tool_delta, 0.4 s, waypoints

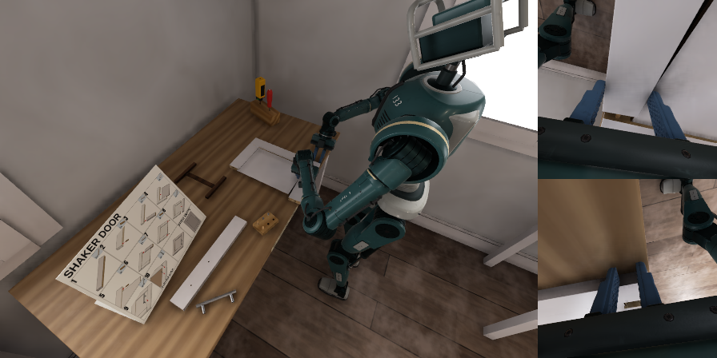R 262 901 917, -21 91 -36, 87 0 -49, 24. L 188 890 779, 16 94 30, -89 1 45, 56. Base. Camera 1719, 2 75 66, 100 -2 0

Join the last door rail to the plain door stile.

R500500500 L500506501500500504492
